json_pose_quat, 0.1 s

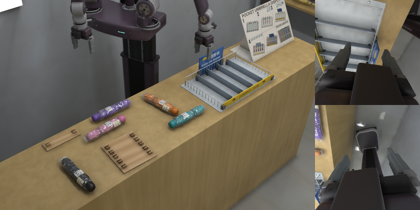R 347 -38 1209, 0 0 -100, 0 -100 0, 94. L 10 498 1142, -2 0 -100, -38 -93 1, 80. Base. Camera 1730 1142 2277, -68 -37 -63, -47 88 -1
{"right": {"position": [0.347, -0.038, 1.209], "rotation": [0.002, 1.000, 0.000, 0.000], "gripper": 0.094}, "left": {"position": [0.010, 0.498, 1.142], "rotation": [0.002, 0.981, -0.193, -0.012], "gripper": 0.080}, "base": [0.000, 0.000, 0.000]}

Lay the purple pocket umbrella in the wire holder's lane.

{"right": {"rotation": [0.001, 1.000, 0.000, -0.001]}, "left": {"position": [0.078, 0.492, 1.140], "rotation": [0.002, 0.981, -0.194, -0.005]}}
